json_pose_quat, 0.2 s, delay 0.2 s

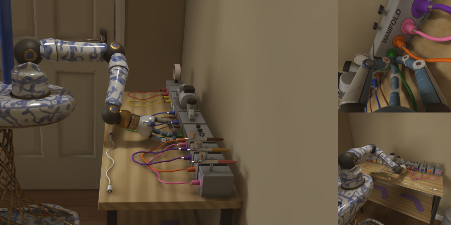R 636 -181 36, 95 0 -32, -32 1 -95, 5, tips 0 -10 145, 9 7 145, -8 6 144. Base. Camera 422 -1585 660, 13 93 -35, 99 -11 6
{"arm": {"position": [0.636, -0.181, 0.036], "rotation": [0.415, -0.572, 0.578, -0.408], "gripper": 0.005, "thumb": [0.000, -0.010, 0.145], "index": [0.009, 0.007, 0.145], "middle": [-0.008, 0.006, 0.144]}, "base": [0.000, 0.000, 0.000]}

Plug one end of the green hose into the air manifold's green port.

{"arm": {"position": [0.658, -0.179, 0.037], "rotation": [0.417, -0.572, 0.576, -0.408], "gripper": 0.000, "thumb": [0.000, 0.001, 0.139], "index": [-0.008, -0.004, 0.134], "middle": [0.007, -0.004, 0.134]}}
